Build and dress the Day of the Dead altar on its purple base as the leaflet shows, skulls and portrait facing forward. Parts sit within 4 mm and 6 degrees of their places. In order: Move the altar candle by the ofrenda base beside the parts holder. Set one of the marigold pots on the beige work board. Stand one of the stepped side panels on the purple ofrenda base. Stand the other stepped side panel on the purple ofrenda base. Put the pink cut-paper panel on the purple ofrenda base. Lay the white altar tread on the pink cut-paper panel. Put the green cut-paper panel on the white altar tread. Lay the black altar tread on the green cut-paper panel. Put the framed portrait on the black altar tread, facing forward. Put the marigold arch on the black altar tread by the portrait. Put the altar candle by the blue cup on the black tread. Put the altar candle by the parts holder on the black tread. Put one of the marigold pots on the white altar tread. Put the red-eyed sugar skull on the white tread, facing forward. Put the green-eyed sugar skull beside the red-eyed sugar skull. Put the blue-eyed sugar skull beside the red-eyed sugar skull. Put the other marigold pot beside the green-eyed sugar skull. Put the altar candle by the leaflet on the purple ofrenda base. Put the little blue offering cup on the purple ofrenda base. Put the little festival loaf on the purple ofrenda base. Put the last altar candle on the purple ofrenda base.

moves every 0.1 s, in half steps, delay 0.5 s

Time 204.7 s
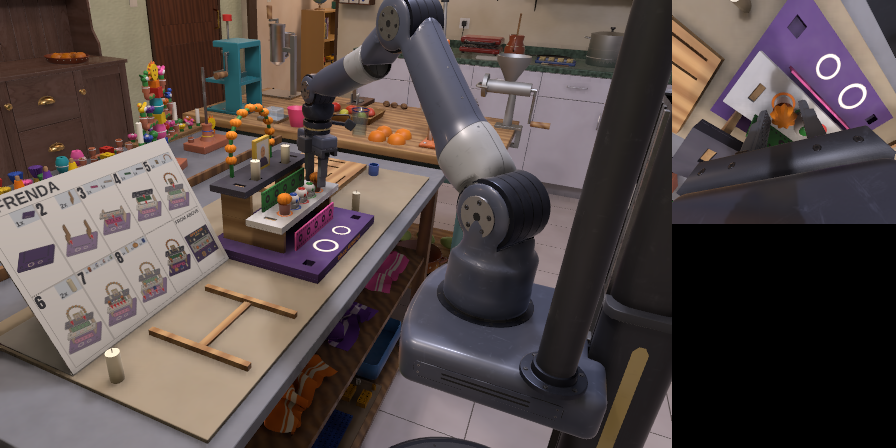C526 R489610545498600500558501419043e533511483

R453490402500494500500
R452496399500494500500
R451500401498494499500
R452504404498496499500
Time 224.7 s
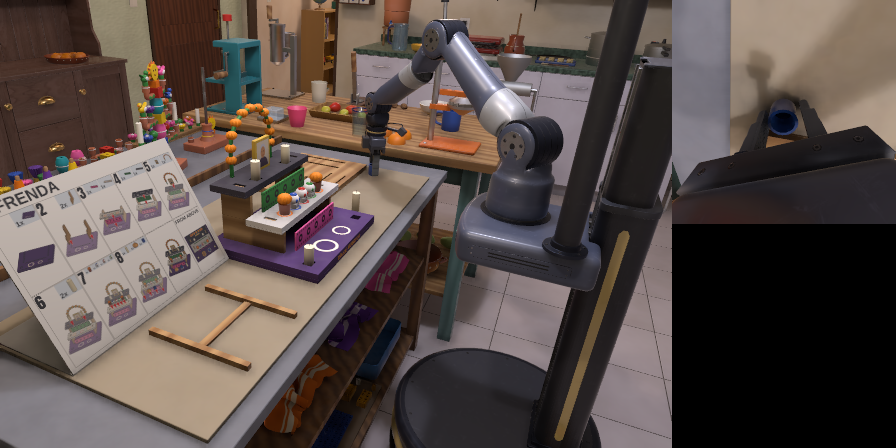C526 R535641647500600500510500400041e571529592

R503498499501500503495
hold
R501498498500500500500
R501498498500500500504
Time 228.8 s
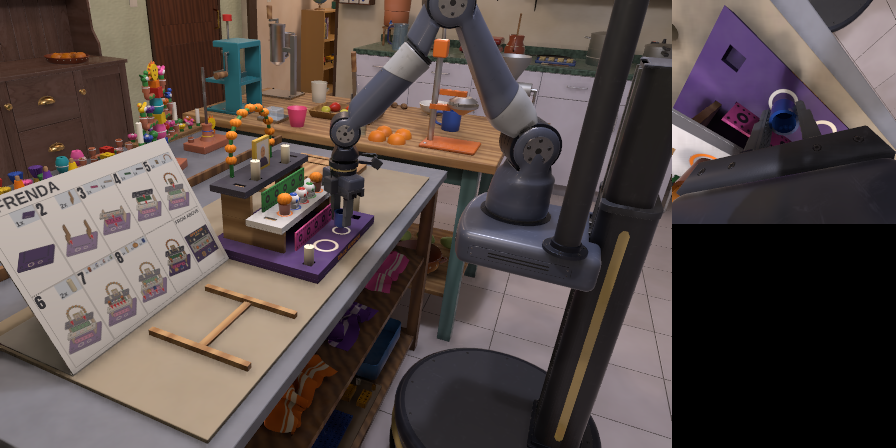C526 R507632527499600500558501418035e557505527

hold
hold
R501498503
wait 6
R504508501
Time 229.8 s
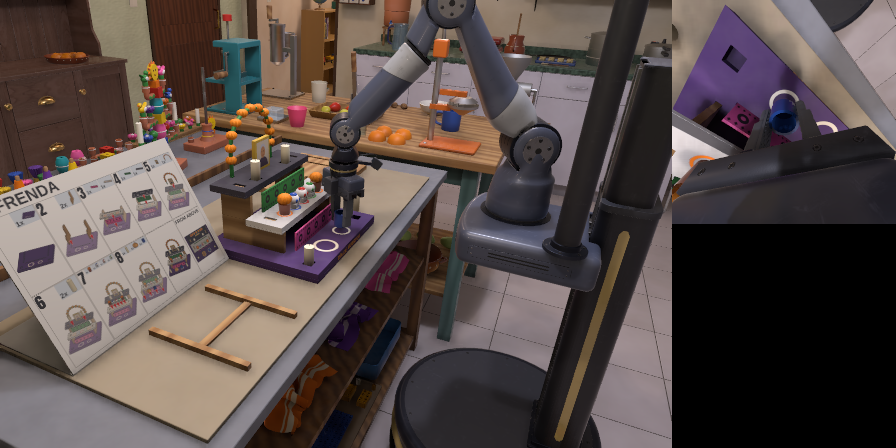C526 R507632528499600500558501418035e557505527

R506516502
R504516501
R502510501
R502504501
R502500501500500500514
R502500501
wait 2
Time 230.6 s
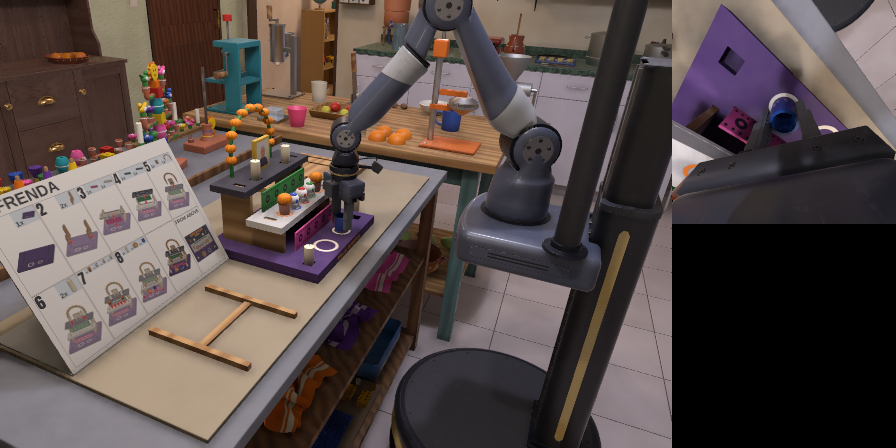C526 R507635528499600500558501418035e555506527

hold
hold
R501470503
R501442503500498500500
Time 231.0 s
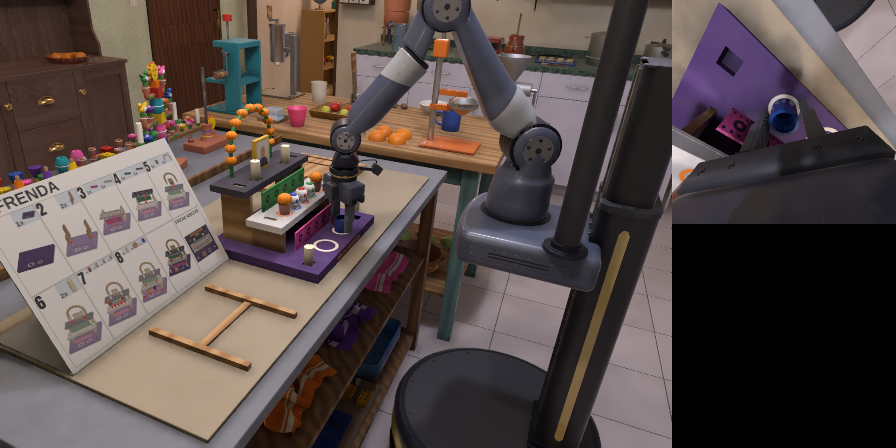C526 R507636528500600500558501418049e554507527

R499440504500494500500
R495450507501490498500
R491446512503480497500
R488436515504472495500
R485430518504466495500
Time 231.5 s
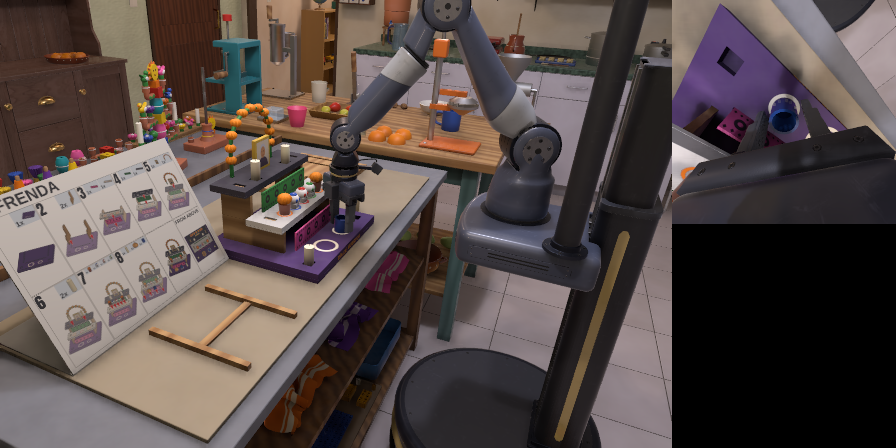C526 R507631528500600500558501418049e558503527

R480426520504464495500
R477424523506464496500
R475424527506464496500
R475426527505464498500
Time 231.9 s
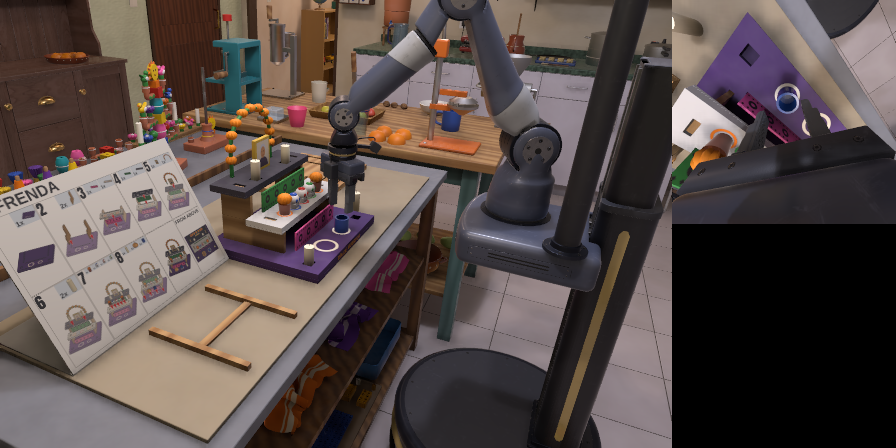C526 R505619529501600502567501426049e564499527

R473428528505464498500
R470430529507464498500
R469432531507464498503
R469436531507464498500
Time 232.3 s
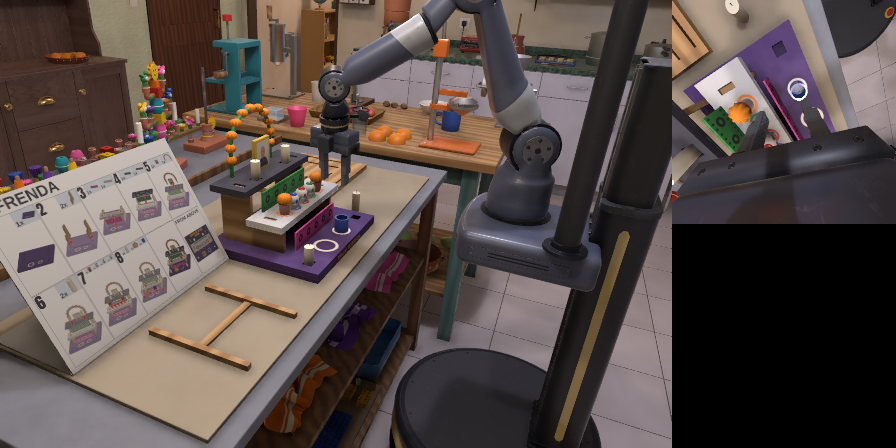C526 R500601535503600507587501450049e569497528

R465440532507462498500
R465446532506464500500
R464450534506464500503
R464456534506464500500
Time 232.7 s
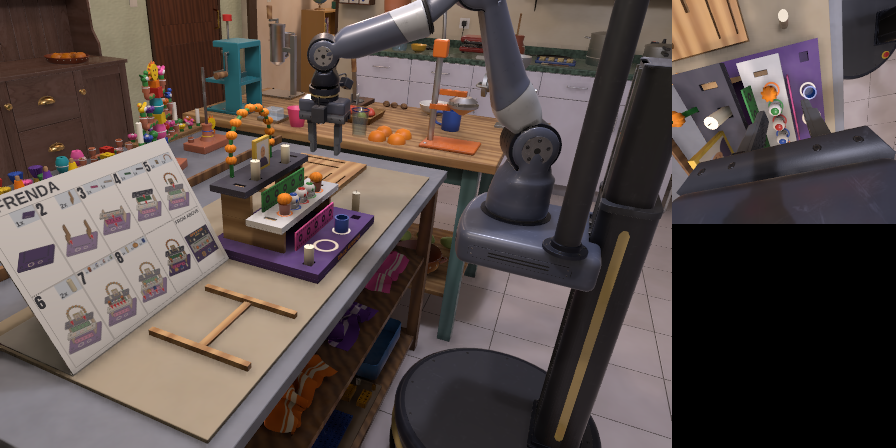C526 R494587540502599512596501472049e570496529

R464462534506464500500
R462468535508464503500
R462474535508464503504
R461478537508462503500
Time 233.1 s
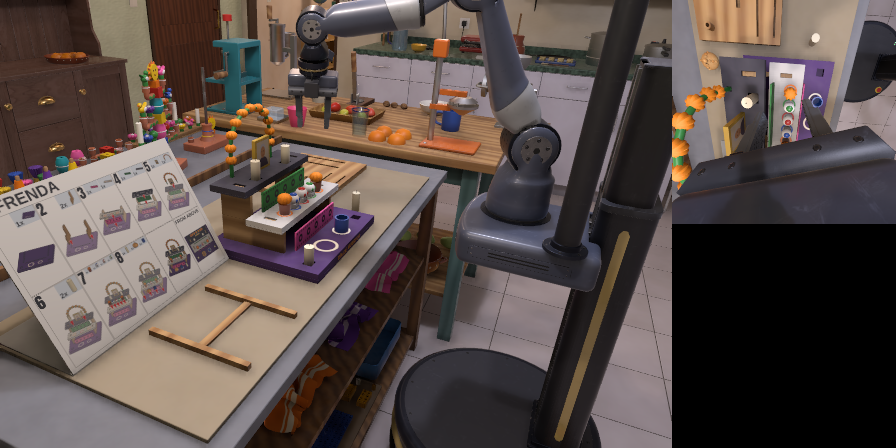C526 R486574547499598517600501500055e568497530

R462486535506464502500
R460494534505464504500
R459502536507464505504
R462508535507464505500
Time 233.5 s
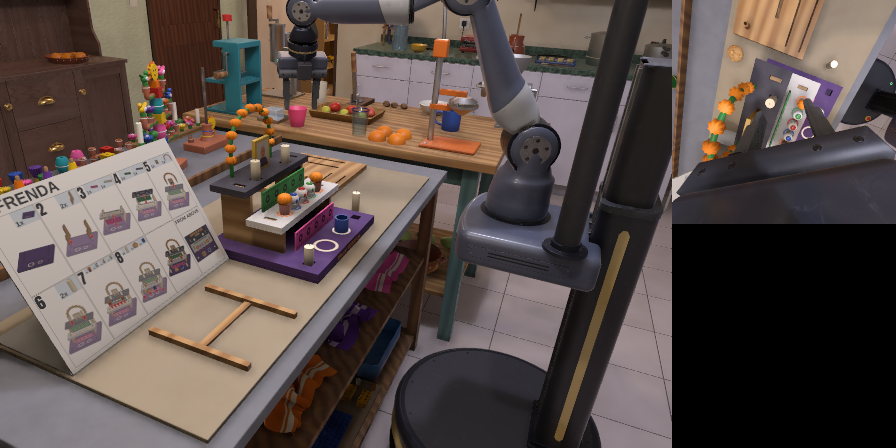C526 R477566554493597521596501528059e564500533

R460514534505462504500
R460520532504462506500
R463526531504464506504
R463532531504464506500
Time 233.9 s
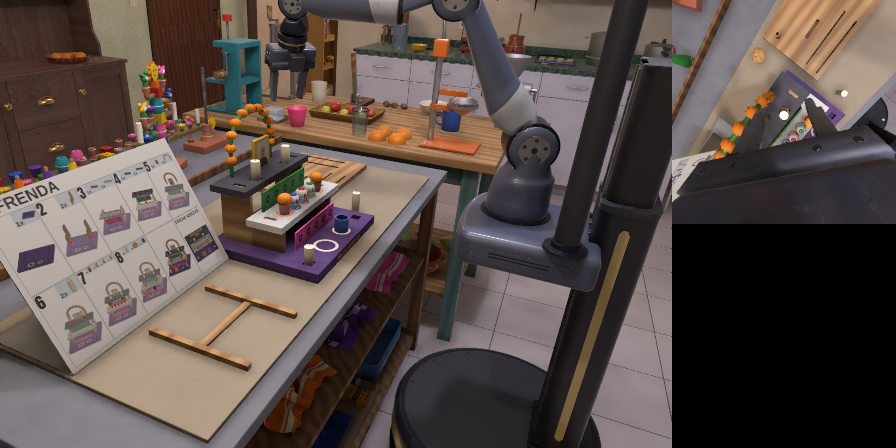C526 R468564562485596523584501554063e560503536

R464540529504464508500
R464546529504464508500
R466550528504464508504
R467554526502464507500
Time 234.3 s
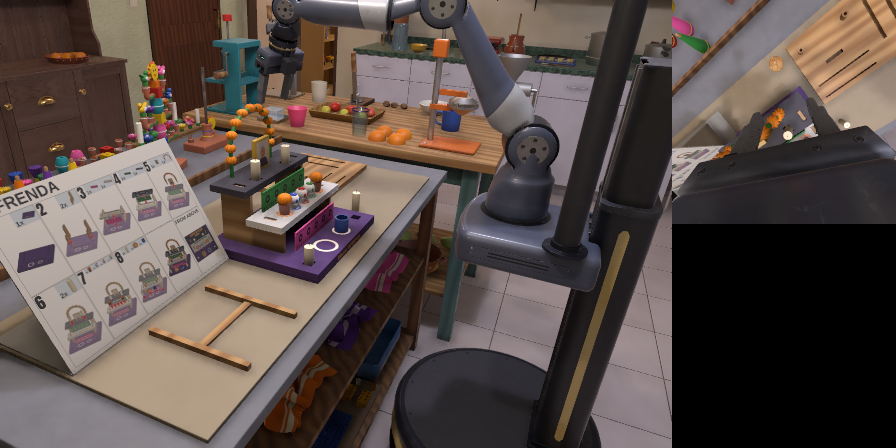C526 R457569570474594521563500577067e555507540

R467560526502462507500
R468564524502464507500
R470568523502464507500
R473570522502462507500
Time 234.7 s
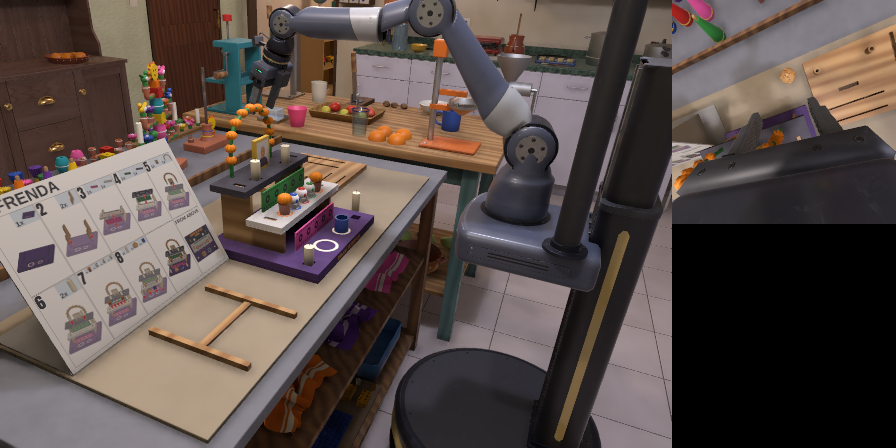C526 R449579576465592515540501592071e550513545

R473574520502462507500
R474576518499464508500
R477576515499464508500
R483570513499466508500
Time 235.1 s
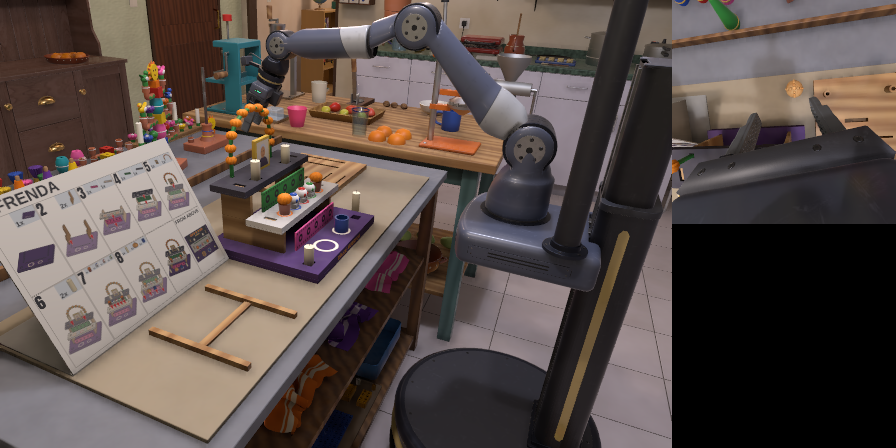C526 R442591581458591506516501599071e544522551

R486566510500468506500
R491556507499476504500
R493546506499484504500
R497540503
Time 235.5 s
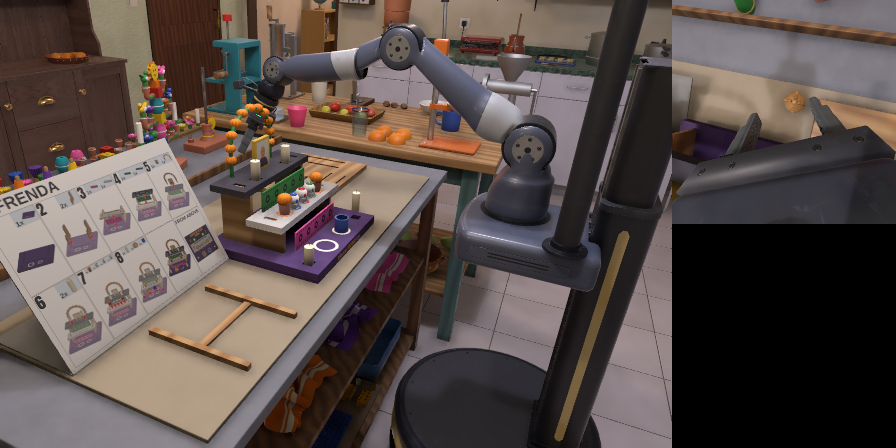C526 R436608585454589494488500599071e538536559

R499534502
R500520500500498500500
R502508501
hold
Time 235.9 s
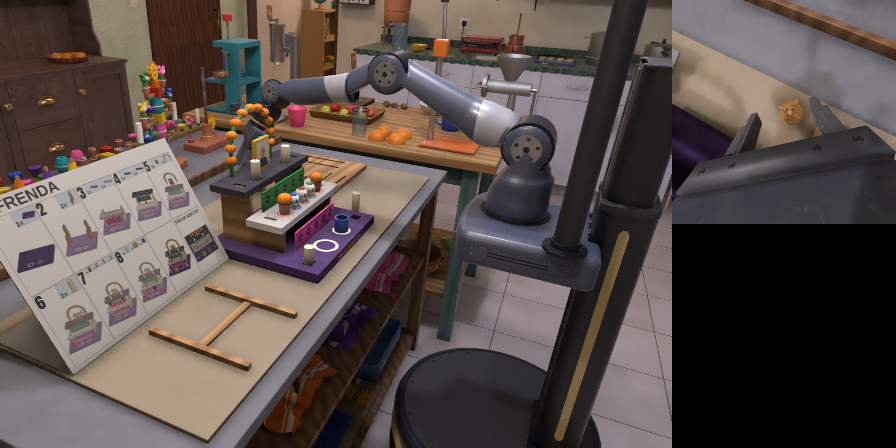C526 R432622588453587484468500595071e534550564

hold
hold
hold
hold
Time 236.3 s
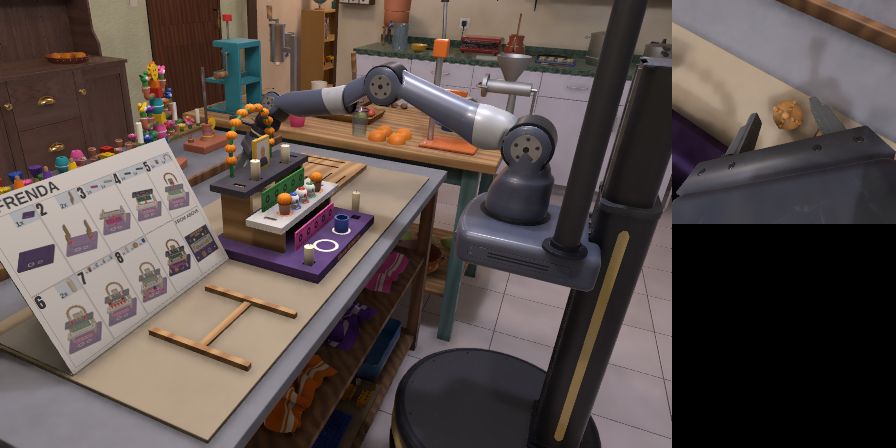C526 R432629588453586482465500594071e533554564

R503498499
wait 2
R500522496500502500500
R498546493500504500500
R500554496
R500544500500500500496
R502528501
R502512501
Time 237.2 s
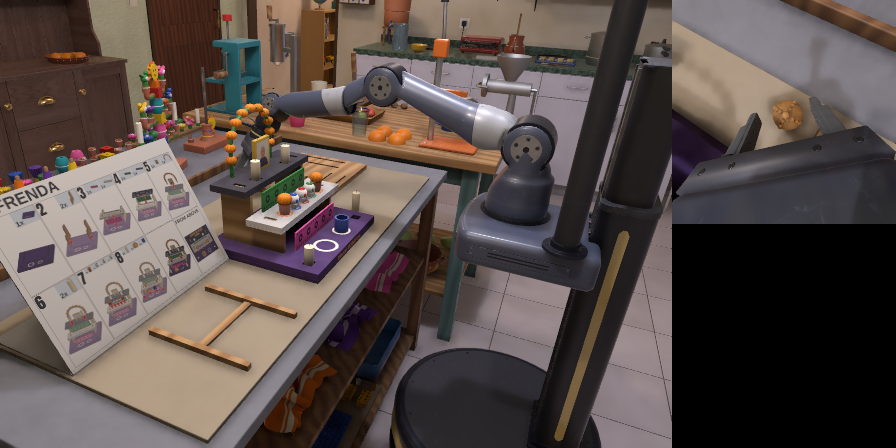C526 R432629588453586482465500594071e533555564

R502502501499500502495
hold
hold
hold
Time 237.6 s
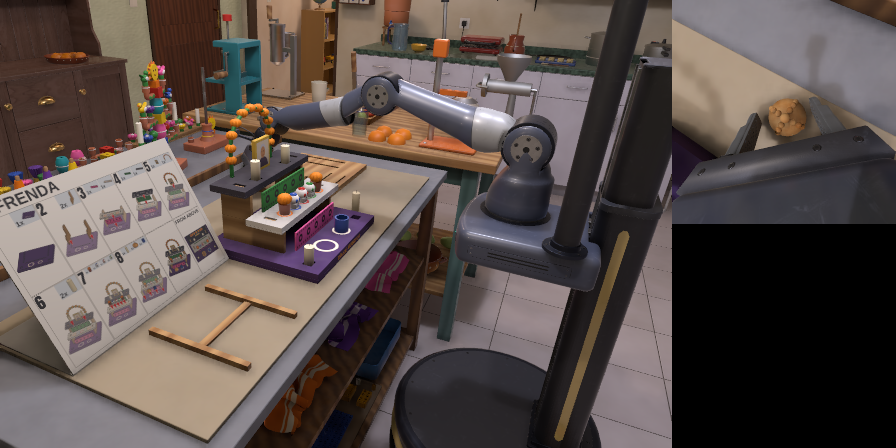C526 R431641587453587483466500594067e531561564

R503498499500500500496
hold
R502498501500500500496
R502498501
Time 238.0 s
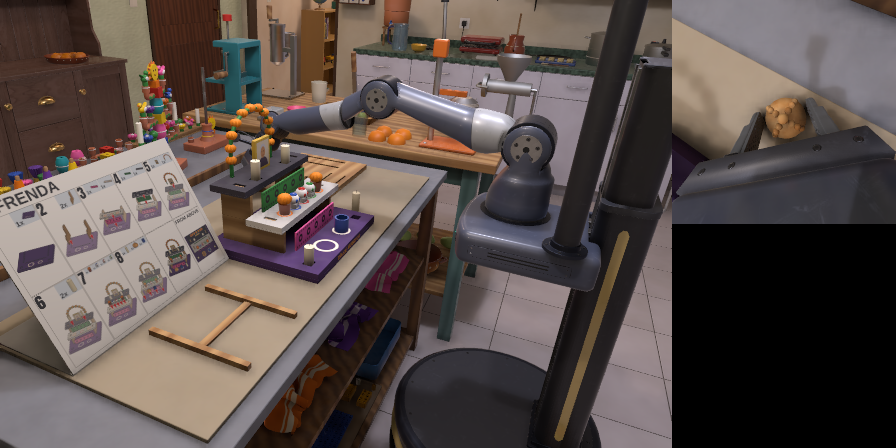C526 R431642587452586483466500594062e531561564

R502498501500500500496
R503498499
hold
hold
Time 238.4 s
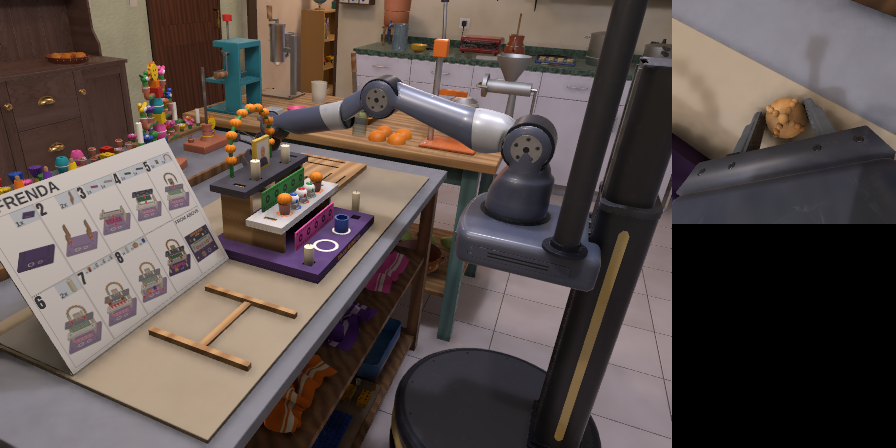C526 R431642587452586483466500594055e531561564

R502498501500500500506
hold
hold
R503466499
R503432499
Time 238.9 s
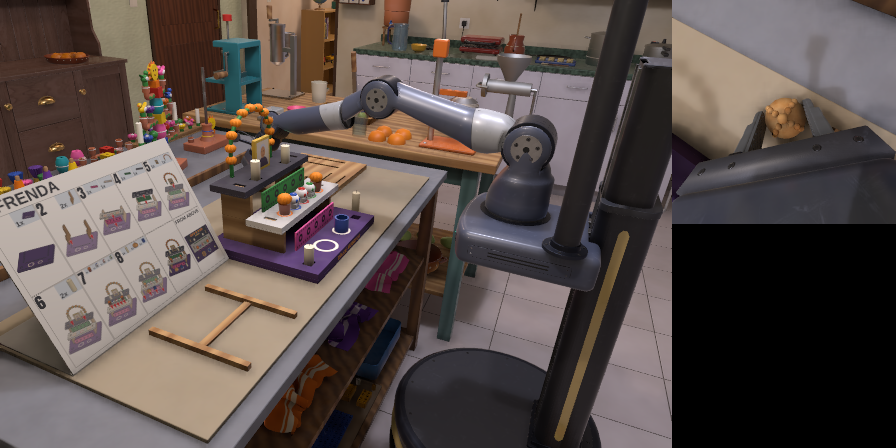C526 R431642587453586483466500594054e531561564

R502408501
R502402501
R505394498
R508394495500502500500
R512388491500506500500
R516390487500510500500
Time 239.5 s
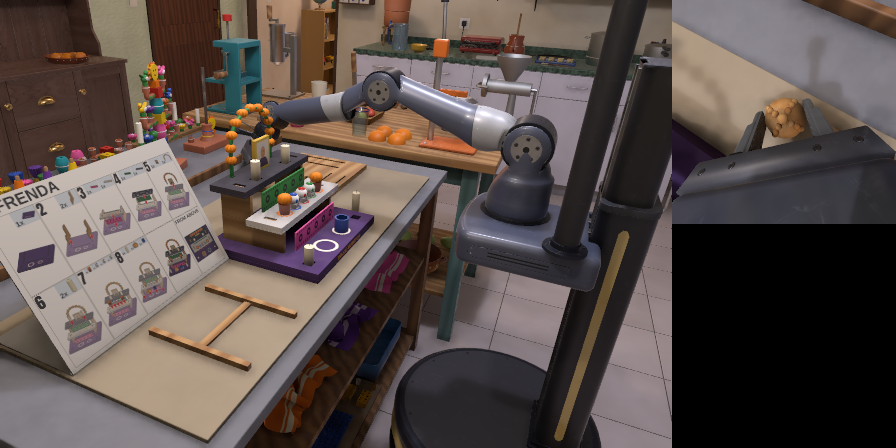C526 R431630587453586483466500594054e533554564

R525392479500516500500
R531398473500520500500
R538402467500522500500
R544406461500522500500
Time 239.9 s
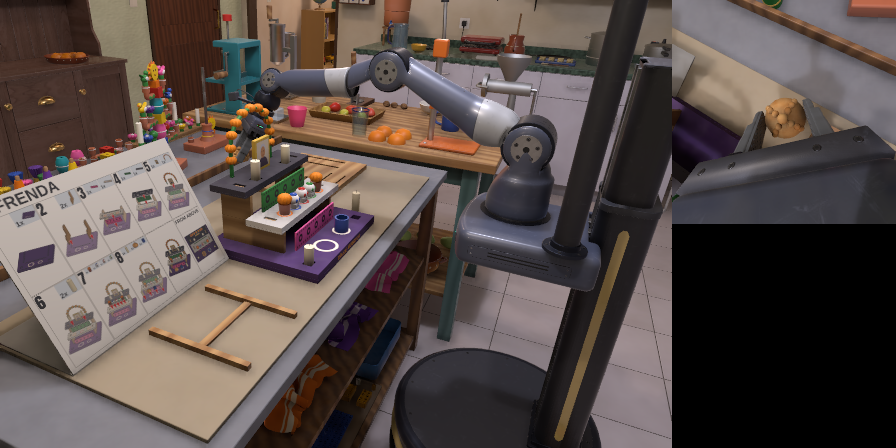C526 R433606586452586484468500595054e537541561

R551416455501524498500
R558422447501528498500
R565436439500530500500
R569448434500532500500
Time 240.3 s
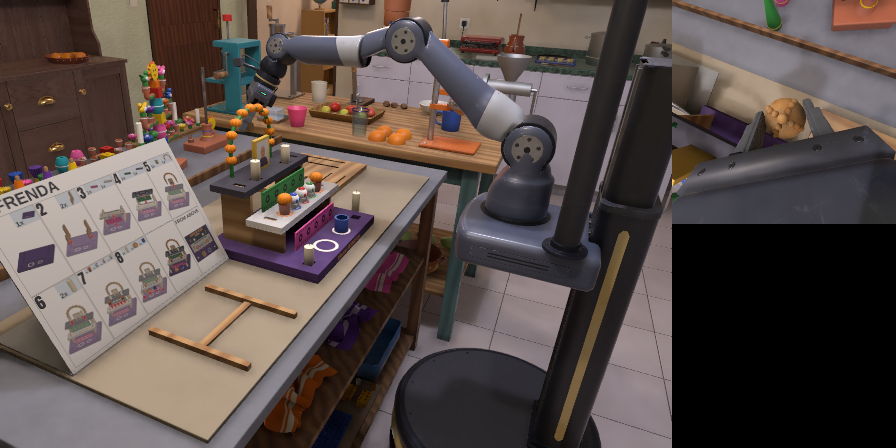C526 R439584580450586491482500598054e546521554

R570466430498532499500
R572482426498534499500
R573502424501534498500
R571520422501534498500
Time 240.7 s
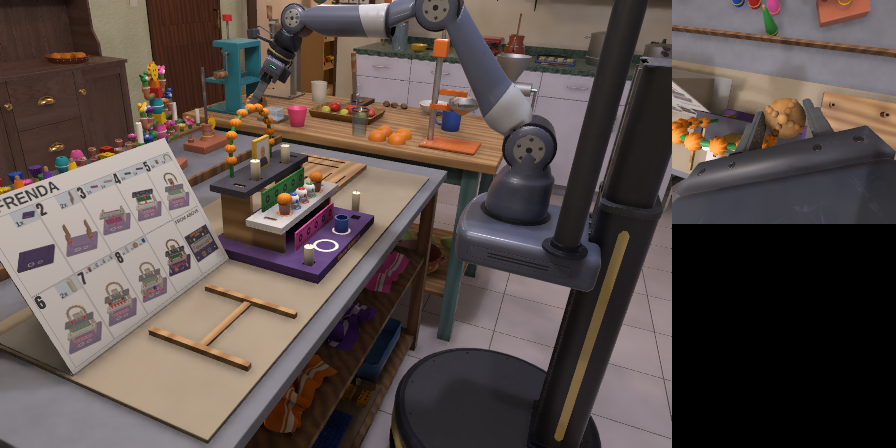C526 R451567569449586501503500600054e561504543

R565536426498534499500
R562548429498534499500
R557560431498532499500
R552570434498532499500
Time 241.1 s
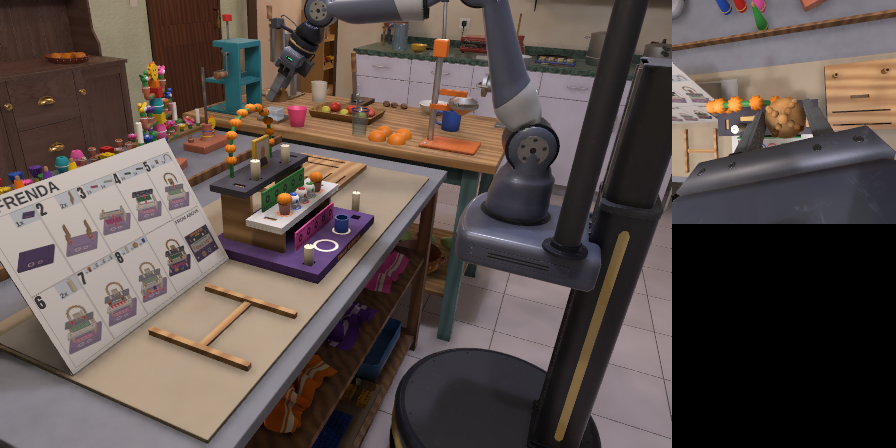C526 R467563552451586514528500596054e577493532

R546578438500534500500
R542582443500534500500
R539588446498532499500
R532588452497530501500
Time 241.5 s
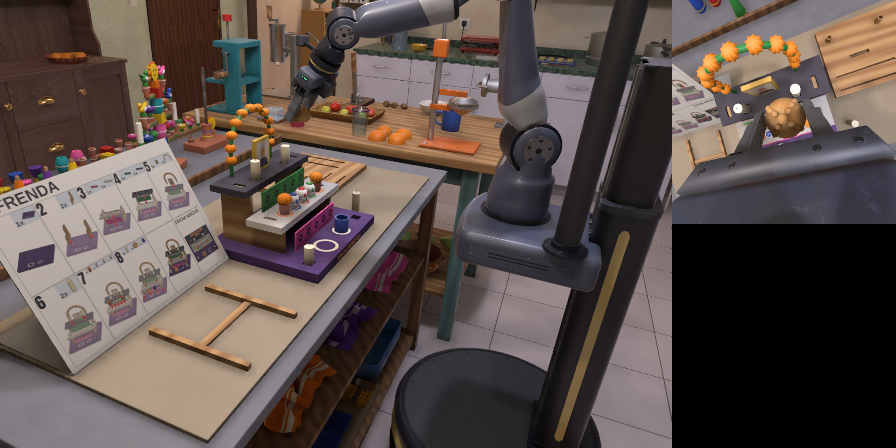C526 R480574536457587525551501586054e584490525

R529594455497532501500
R527596457498532499500
R523598460498532499500
R519596465500532500500
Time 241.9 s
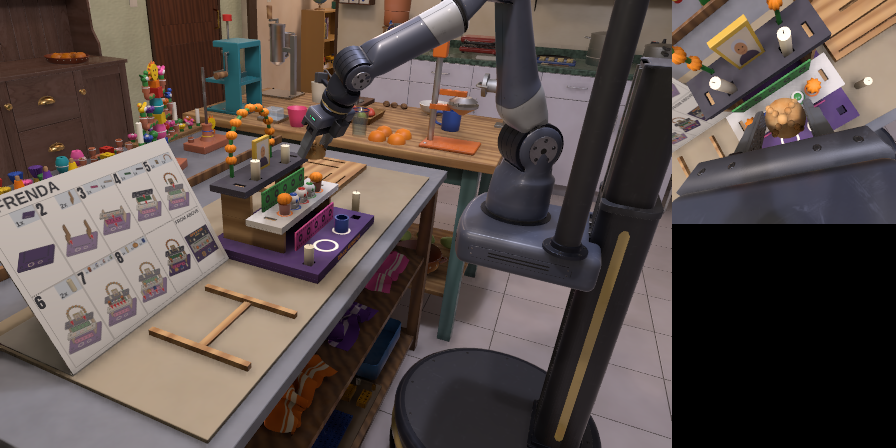C526 R490594522465587535572501569054e578493519

R516582474500530500500
R511568481499526502500
R508550490497514501500
R507538494498506499500
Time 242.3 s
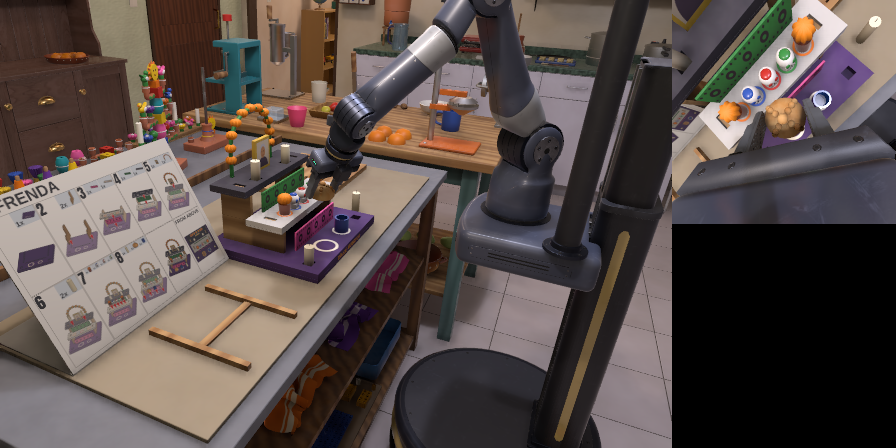C526 R495613513474587541585501552054e565501509

R503520497
R500508500
hold
R502500501
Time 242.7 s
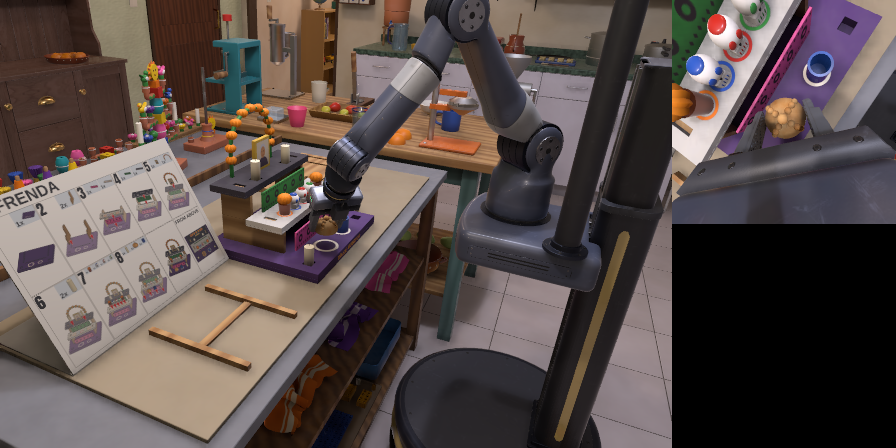C526 R498630509482587545593501536054e555510502

hold
hold
hold
hold
